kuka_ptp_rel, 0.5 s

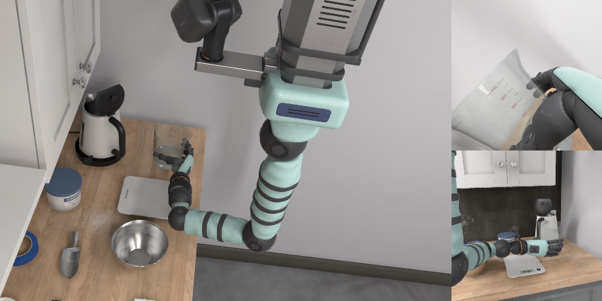R joints 17 -9 93 67 -3 93, 273 -373 134, 67 -73 -11, -74 -67 -2, 96, tips 15 -10 124, 26 110 121, 5 107 125, -16 105 122, -39 98 105. Torso joints 532. Base. Camera 237 889 1351, -9 -73 -68, -99 -3 16

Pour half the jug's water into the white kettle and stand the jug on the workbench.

PTP_REL {A1 12.96, A2 9.13, A3 -16.87, A4 -2.62, A5 2.35, A6 4.39}
GRIP(88.8)
SET_ring({ring_x -1.0, ring_y 0.9, ring_z 0.8})
